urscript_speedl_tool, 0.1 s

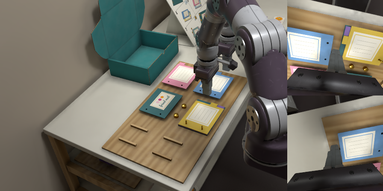R 236 812 1119, -1 100 -1, -54 -1 -84, 0. L 140 811 981, 0 100 1, -54 1 -84, 0. Base. Camera 862, -7 63 77, 99 11 0

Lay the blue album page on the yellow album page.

speedl(in_tool([-0.003, 0.004, 0.021, 0.00, 0.00, 0.00]), a=5) # right
rq_move(254) # right
speedl(in_tool([0.000, -0.002, 0.024, 0.00, 0.00, 0.00]), a=5) # left
rq_move(254) # left
set_base([0.000, 0.000, 0.00])
